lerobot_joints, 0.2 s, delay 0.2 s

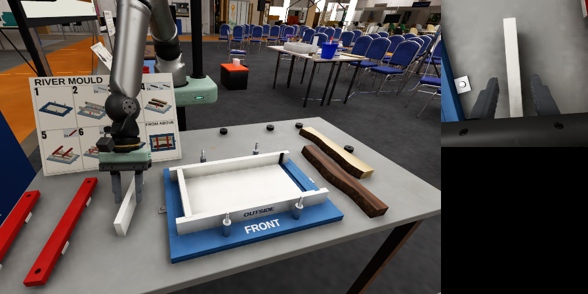R joints 10 51 -8 97 47 10 -47, 657 -166 42, 42 -8 -90, -20 -98 0, 39. Torso joints 584. Base. Camera 1080 -55 437, -81 24 -53, 27 96 3
{"j1.pos": 9.6, "j2.pos": 50.8, "j3.pos": -8.3, "j4.pos": 96.9, "j5.pos": 47.3, "j6.pos": 10.0, "j7.pos": -46.9, "grip.pos": 36, "t1.pos": 583.9, "forward.pos": 0.0, "left.pos": 0.0, "turn_left.pos": 0.0}

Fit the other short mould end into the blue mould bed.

{"j1.pos": 10.8, "j2.pos": 51.7, "j3.pos": -6.8, "j4.pos": 96.7, "j5.pos": 47.4, "j6.pos": 8.8, "j7.pos": -47.7, "grip.pos": 36, "t1.pos": 584.0, "forward.pos": 0.0, "left.pos": 0.1, "turn_left.pos": 0.0}
